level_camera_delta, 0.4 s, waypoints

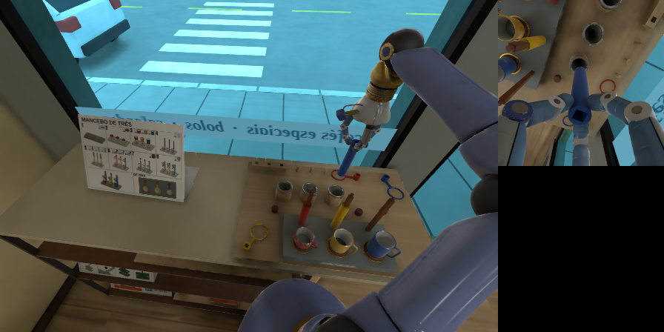R 309 392 475, 1 100 3, 23 -3 97, 19, tips 0 -18 145, 14 8 145, -16 9 146. Base. Camera 698, 0 71 70, 100 0 0

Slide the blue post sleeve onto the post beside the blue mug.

R551462422498500500485t500517492i480488488m520487487 B500500500
